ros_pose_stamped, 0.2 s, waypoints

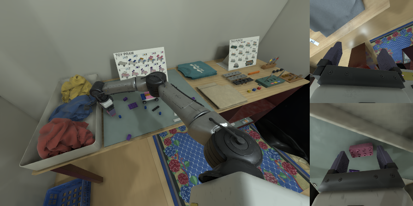R 639 -373 52, 0 0 -100, 95 -32 0, 75. L 366 446 307, 0 0 -100, 0 -100 0, 94. Head -69 47. Camera 189 -74 593, 25 -63 -73, -93 -36 0
right_pose: {position: {x: 0.6392, y: -0.3729, z: 0.0519}, orientation: {x: -0.812, y: -0.583, z: 0.000, w: 0.002}}
right_gripper: {position: 0.0755}
left_pose: {position: {x: 0.3657, y: 0.4459, z: 0.3069}, orientation: {x: -1.000, y: 0.000, z: 0.000, w: 0.000}}
left_gripper: {position: 0.0940}
head: {pan: -1.198, tilt: 0.821}

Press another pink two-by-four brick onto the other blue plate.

right_pose: {position: {x: 0.6391, y: -0.3731, z: 0.0524}, orientation: {x: -0.812, y: -0.583, z: 0.000, w: 0.001}}
